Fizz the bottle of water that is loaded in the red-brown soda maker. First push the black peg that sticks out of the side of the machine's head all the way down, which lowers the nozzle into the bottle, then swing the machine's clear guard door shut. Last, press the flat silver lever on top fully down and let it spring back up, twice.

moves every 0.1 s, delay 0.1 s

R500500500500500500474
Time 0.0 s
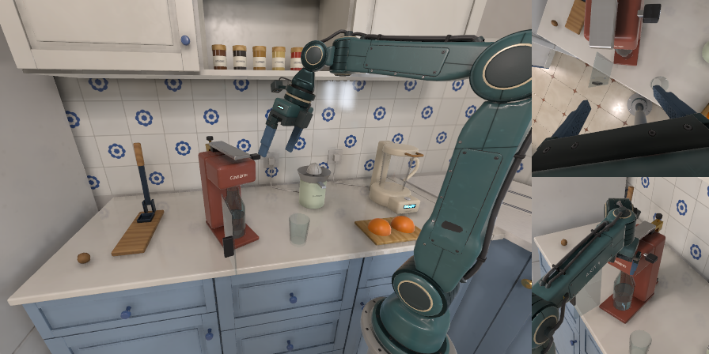C522 R507537386467594512561512579110

R499500505500501500500
R498501512500503500500
R497501524500506501500
R496501535501509502500
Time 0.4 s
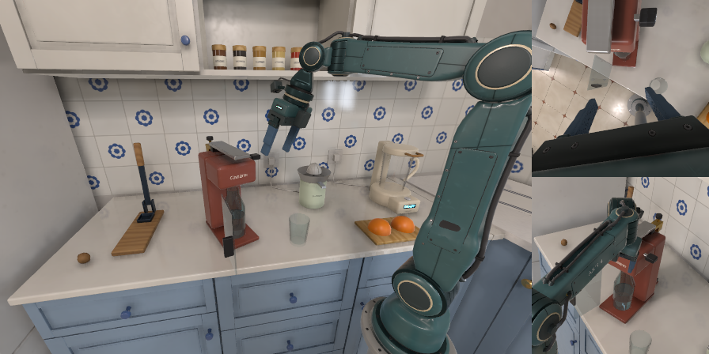C522 R506537391467594513564512576084

R494501544501511502500
R493501549501513502500
R493502553501514502500
R493502554501514502500
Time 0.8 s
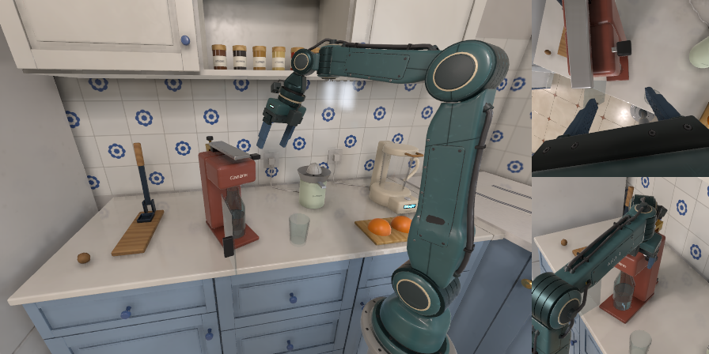C522 R503538411467592520576513564084

R494501549501512501500
R494501542501511501500
R496501532502508501500
R497501522501506501500
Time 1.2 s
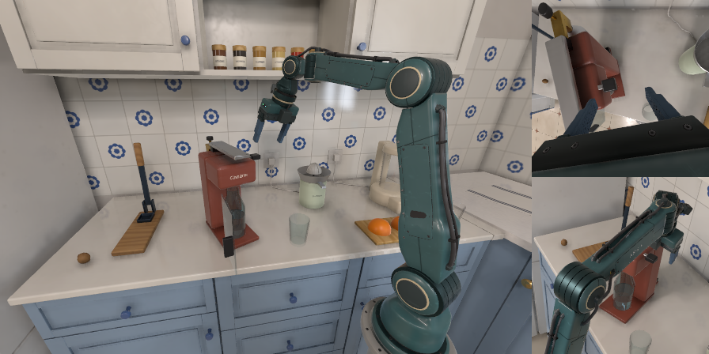C522 R501538428469592525585514551084

R499500511501503501500
R499500504
hold
hold
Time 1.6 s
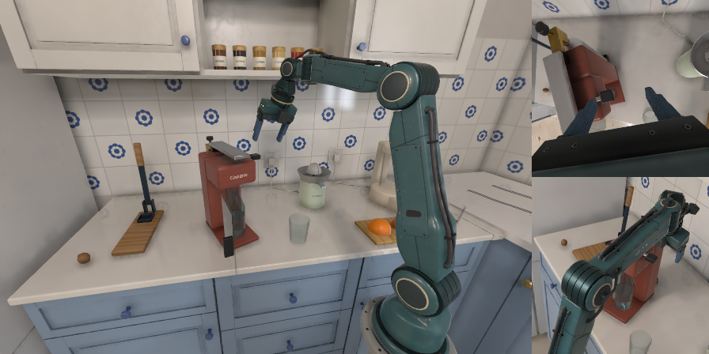C522 R501538431469591527586514549084

hold
R499507502500501500500
R497515505500503501500
R495522507500504501500
R496525506501504501500
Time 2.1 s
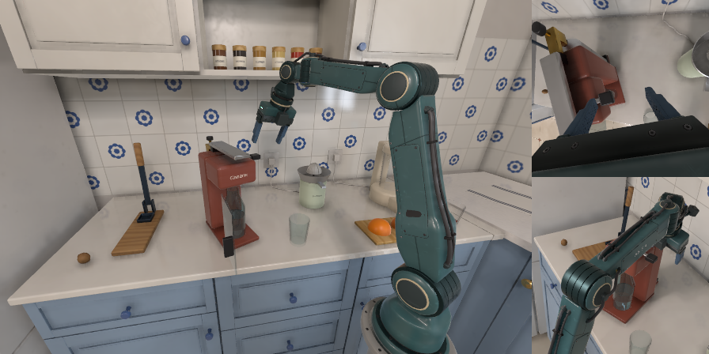C522 R500542433469591528587515547084

R497526504
R499526501
R500528500
R500532500
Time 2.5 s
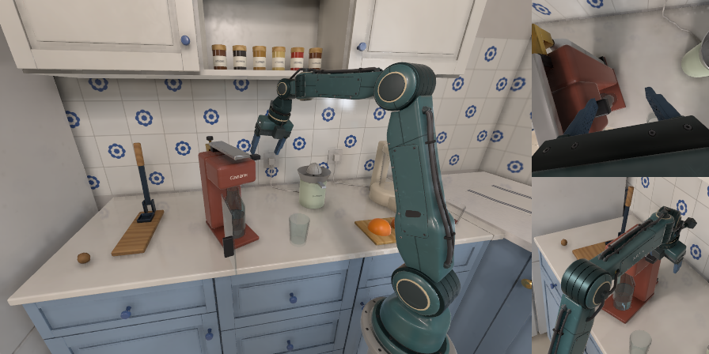C522 R499553434469591529588515545084

R500533500
R500532500
R500529500
R500526500
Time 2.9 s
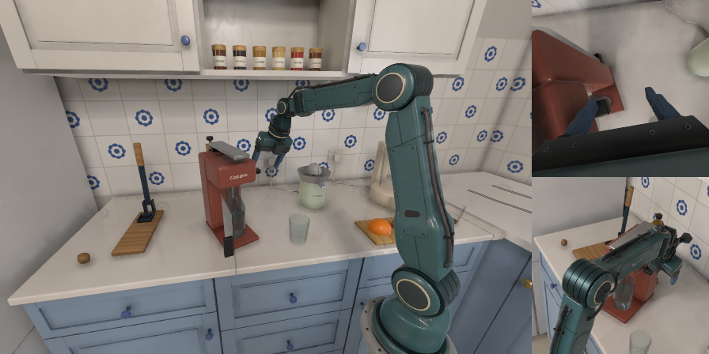C522 R499566434469591529588515545084

R500519500
R500512500
R500508500
R500506500
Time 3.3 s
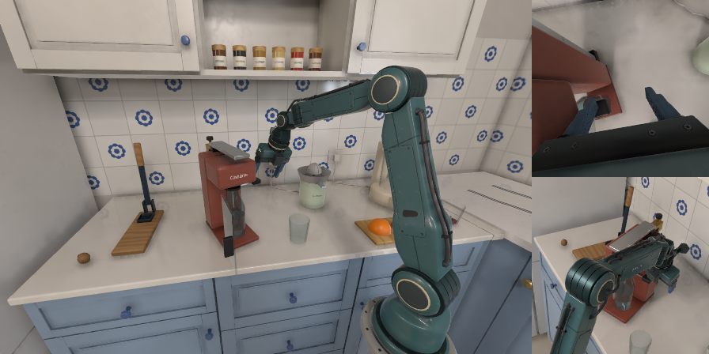C522 R499573434469591529588515545084

R500505500
hold
hold
R504496499499500499460
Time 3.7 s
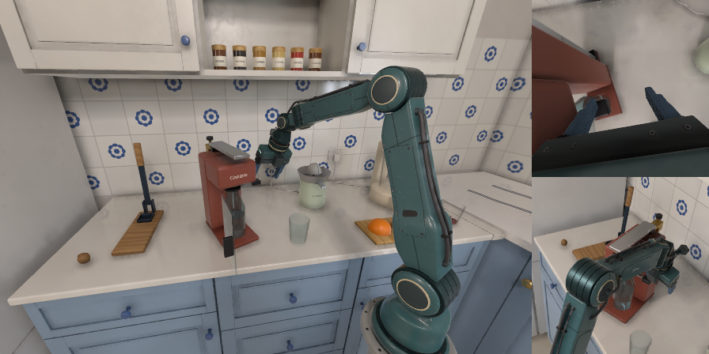C522 R499574434468590529588516545084

R509489497499500499460
R514484489500500499460
R519485479500499500460
R525488468499499500460
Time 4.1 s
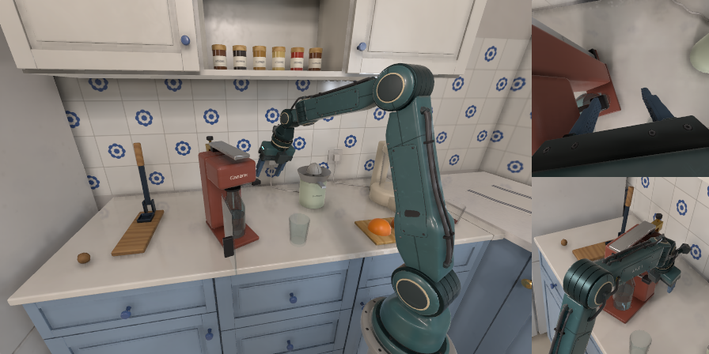C522 R503569431469591528588516545050

R528490459498499501460
R525491452498499501460
R516491449498498501470
R499493449497498500500
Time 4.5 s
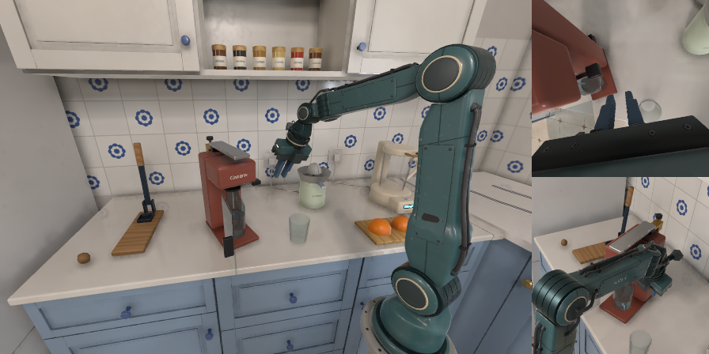C522 R513565413467591526587518546000

R483495451497498500500
R468497455497499501500
R459499460497499501500
R455499462498499501500
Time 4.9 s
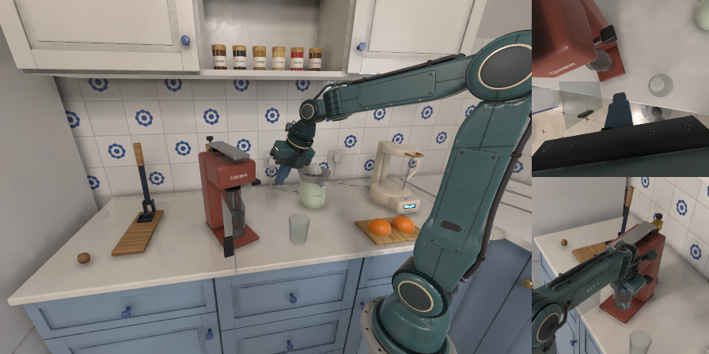C522 R505563394466591522586521547000

R455499463498498501500
R454499463498498501500
R454500463497498501500
R454501466
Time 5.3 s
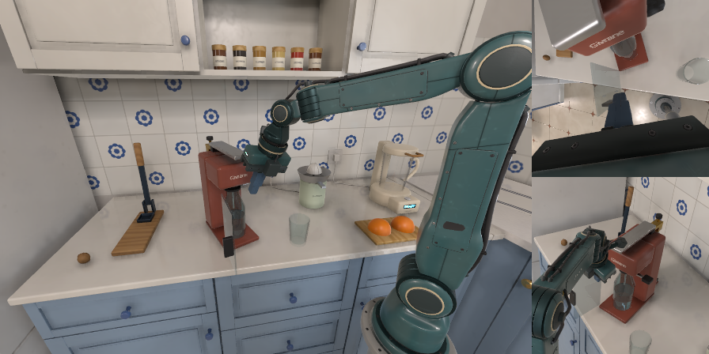C522 R486563378465592519585523548000

R455504470498499502500
R460510478498499502500
R471516487498499501500
R486523495
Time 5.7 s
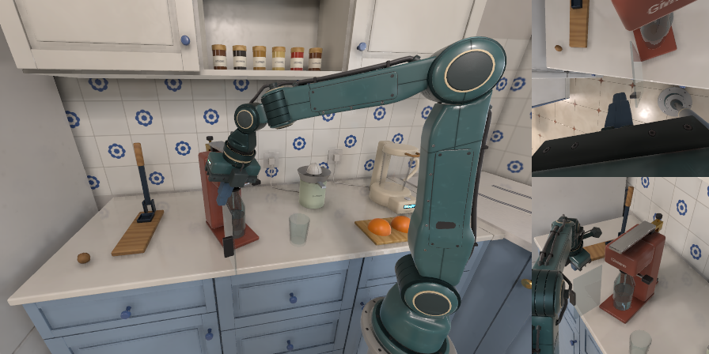C522 R469566367463592516584525549000

R501527500
R517522506501500501500
R528513511502500500500
R533505516503500500500
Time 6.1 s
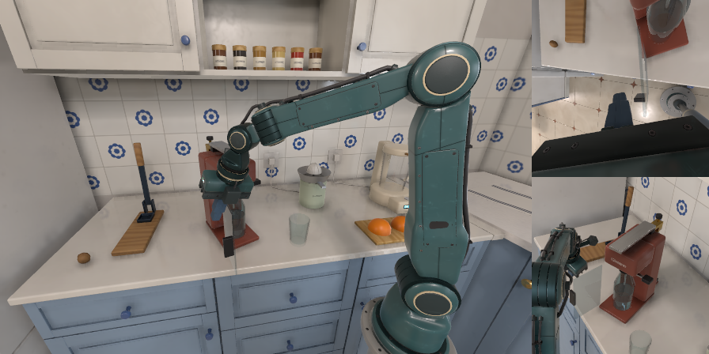C522 R471575368463591516583525549000

R534502519503500500500
R532500524504501500500
R528500528504501499500
R523500533504501499500
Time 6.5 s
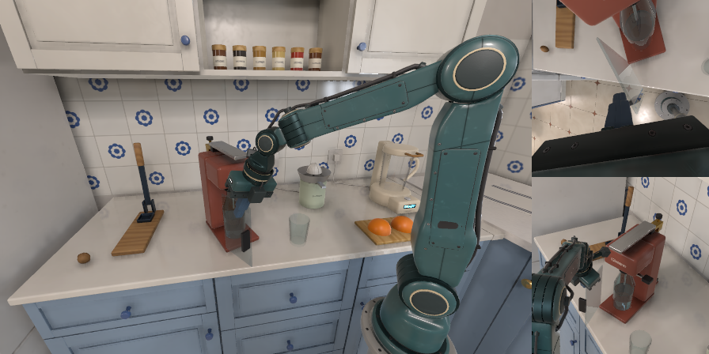C522 R484576377463590521584523550000

R518500536504501500500
R511501538505501500500
R505500538505501500500
R499500535504501500500
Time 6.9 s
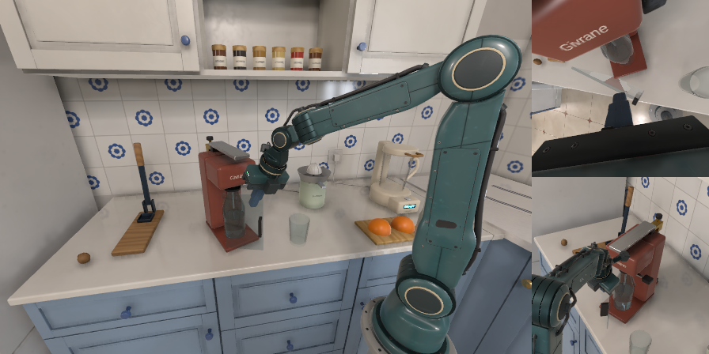C522 R491576392463589527584520550000

R496500530503501500500
R495500522
R496500514502500500500
R496500509
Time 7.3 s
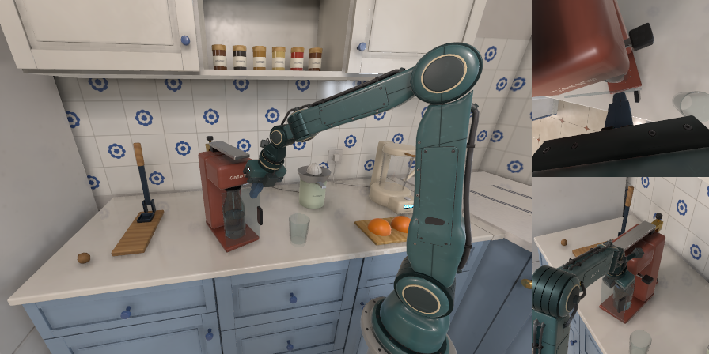C522 R489576403463588530585518550000

R496500507502501500500
R498500504
R499500501500500500500
hold
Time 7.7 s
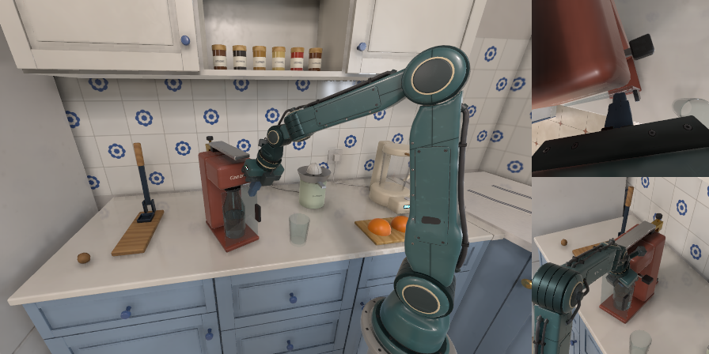C522 R488576405464588532585517550000

hold
R503495496
R507490490
R512483480
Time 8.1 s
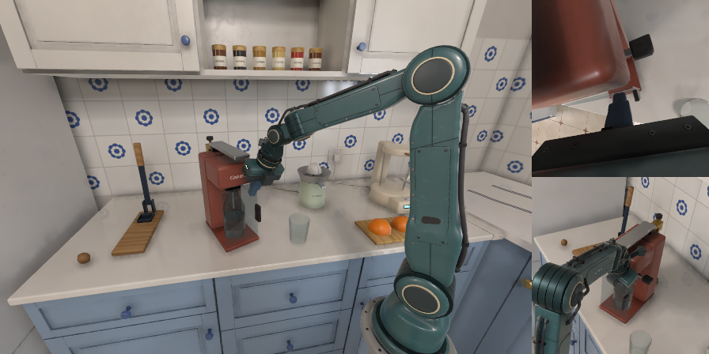C522 R489575404464588531585517550000

R515476474
R513466474
R507459478499500499500
R499453485
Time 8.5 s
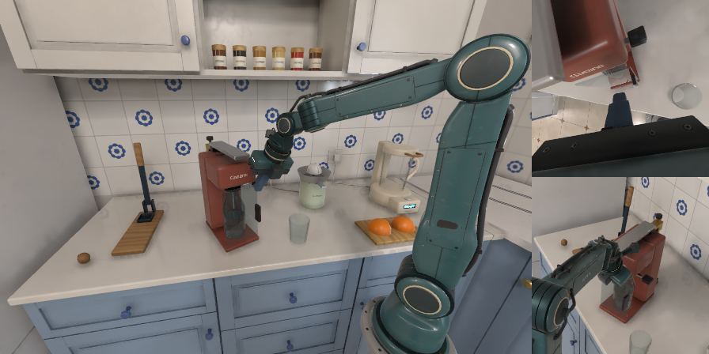C522 R494563394463588532585517550000

R493451490498500498500
R489450493
R488452495498500499500
R486460501498499499500
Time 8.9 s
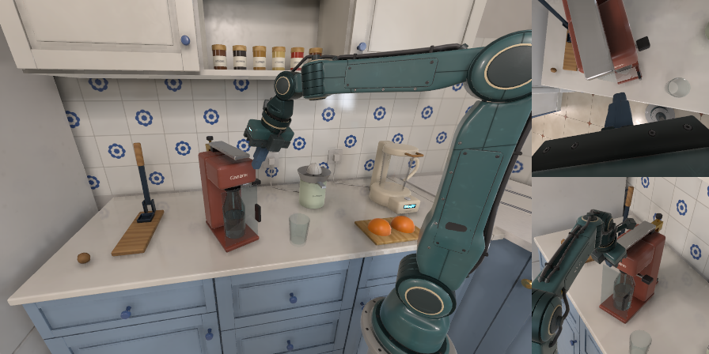C522 R492543390465589530585517550000

R483469509498500499500
R478481519498500499500
R475491526498500499500
R477500527
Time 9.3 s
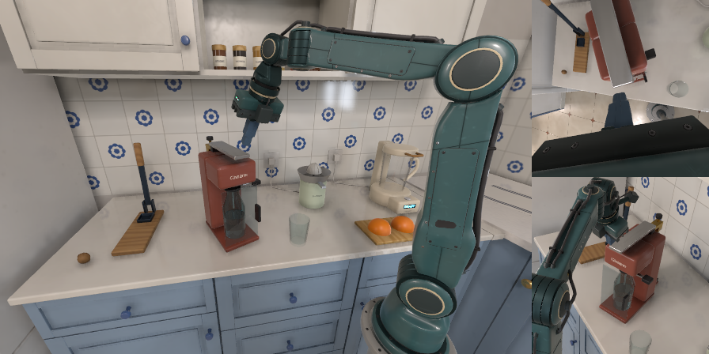C522 R484531395467590527585517549000

R481506521
R489514514500500500500
R494521507
R498524503
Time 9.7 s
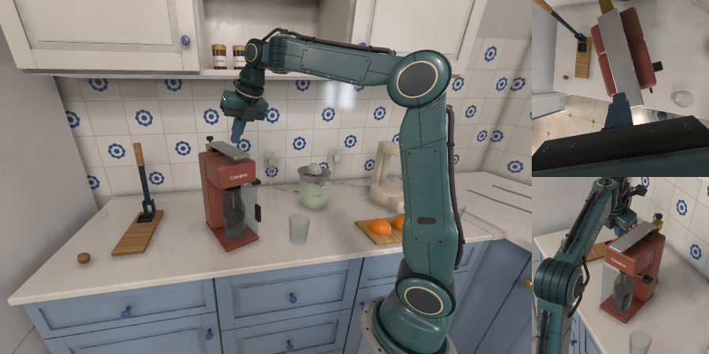C522 R477534402467591526585517549000

R499524501
R500522500
R500520499
R500517500
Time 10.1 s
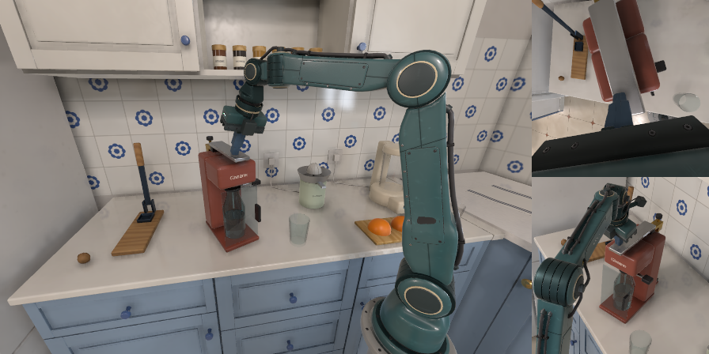C522 R477544403467591526585517549000

R500513499
R500511499
R500509499
R500501499
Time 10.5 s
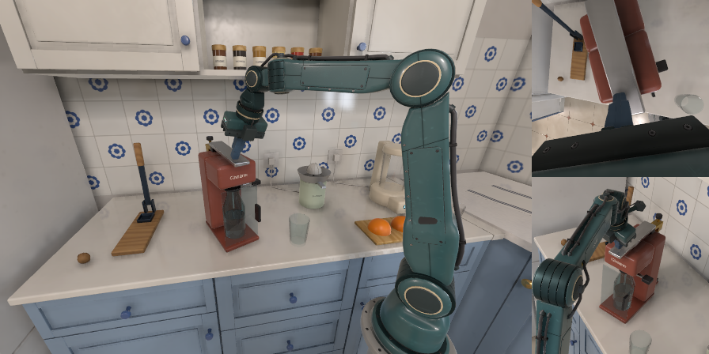C522 R477545403466590527585517549000

R500492499
R500483499
R500482500
R500487500
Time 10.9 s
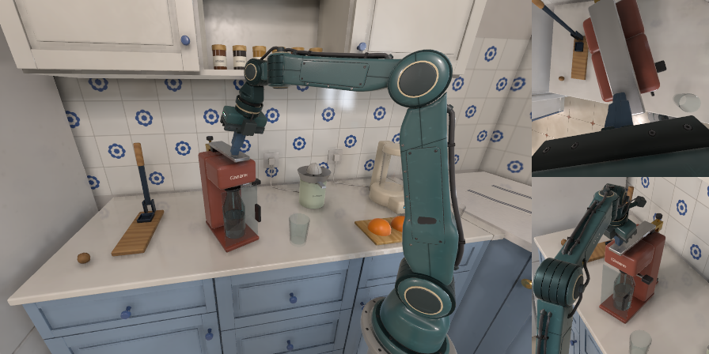C522 R477540403467591526585517549000

R500494500
R500508500
R500519500
R500522500
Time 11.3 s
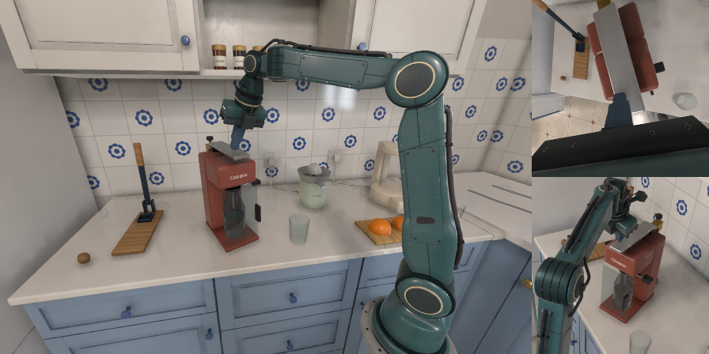C522 R477540403467591526585517549000

R500520500
R500517500
R500513500
hold
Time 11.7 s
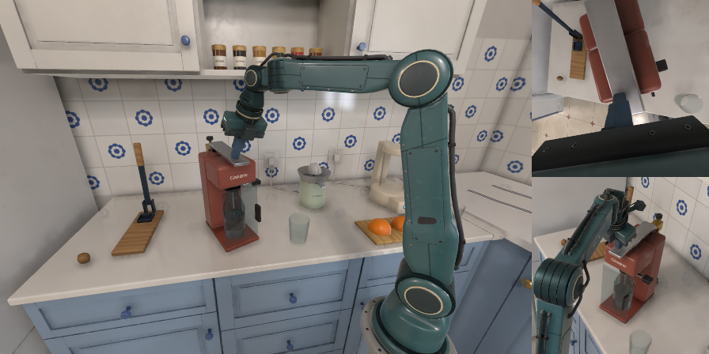C522 R477545403466590527585517549000

R500509499
R500501499
R500491499
R500480500
R500475500
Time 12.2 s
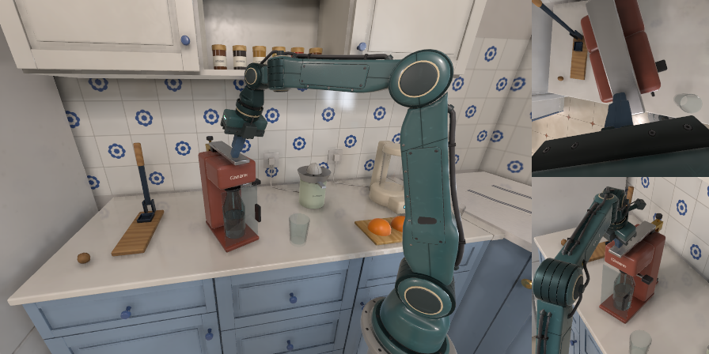C522 R477542403467590527585517549000

R500472500
R500471500
R500481500
hold
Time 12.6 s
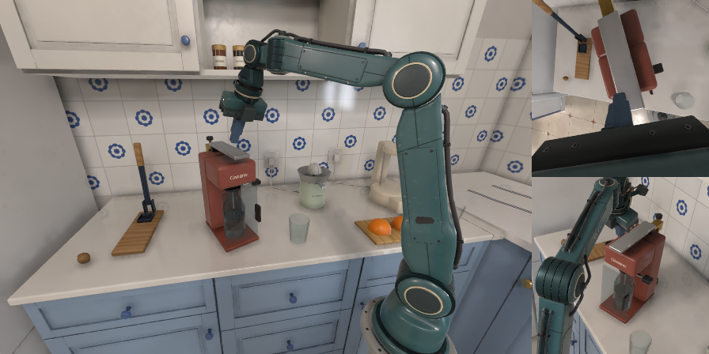C522 R477531403467591526585517549000

hold
hold
R506497494500500500540
R514493488500500500540
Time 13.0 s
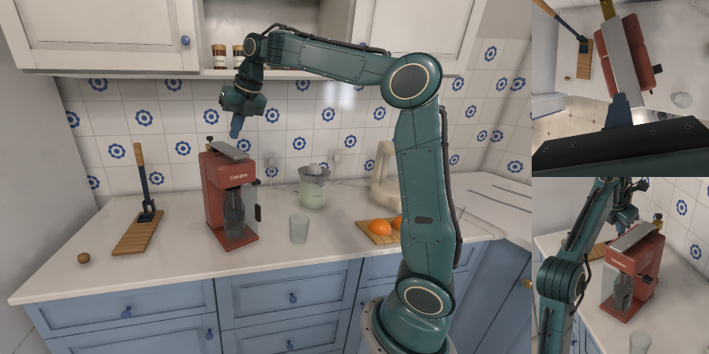C522 R477530403467591526585517549000

R523487480500500500540
R529484474500500500540
R532482472500500500540
R530484474500500500540
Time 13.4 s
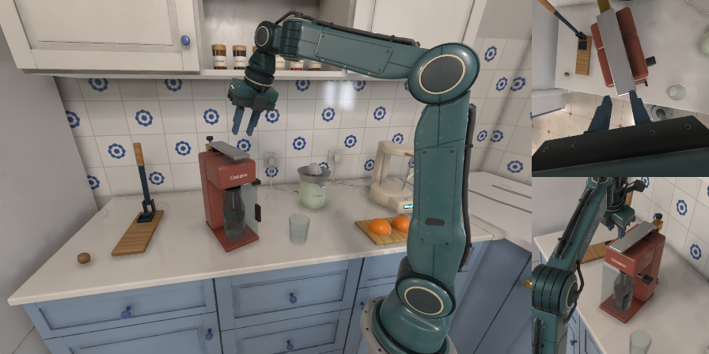C522 R485525396467591526585517549040

R522488481499499500540
R514492487499500500530
R507497494
hold
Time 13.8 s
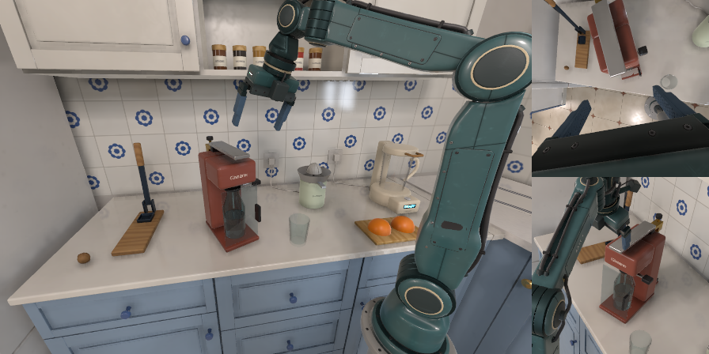C522 R495520387467591526585518549110

hold
hold
hold
hold
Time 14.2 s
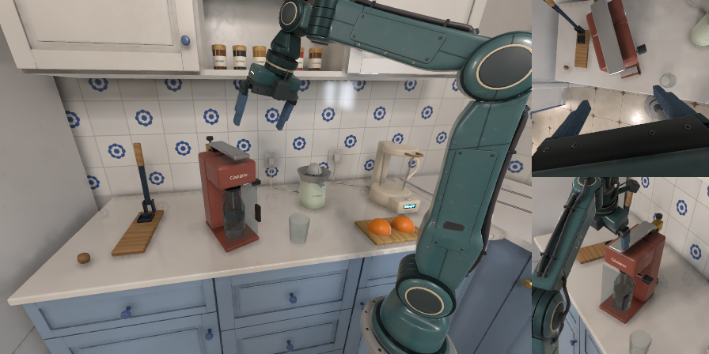C522 R496520387467591526585517549110

hold
hold
hold
hold
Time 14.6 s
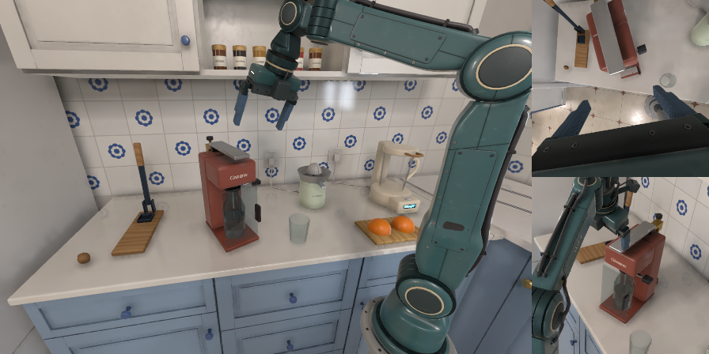C522 R496520387467591526585517549110

done
